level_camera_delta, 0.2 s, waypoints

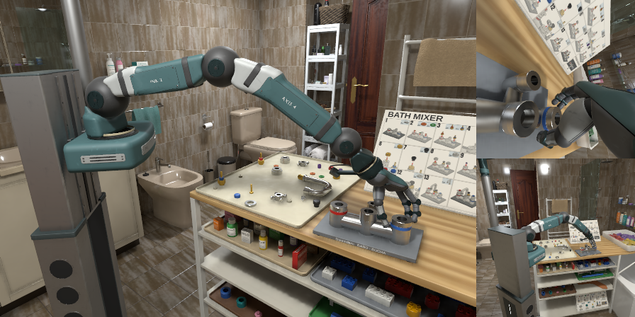R 386 410 709, 14 89 -43, 95 0 30, 60, tips 18 10 124, 24 85 125, 6 86 125. Base. Camera 1359, -1 31 95, 100 4 0

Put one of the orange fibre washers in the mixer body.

R500500501500500500499t497500500i499499500m500498500 B500500499
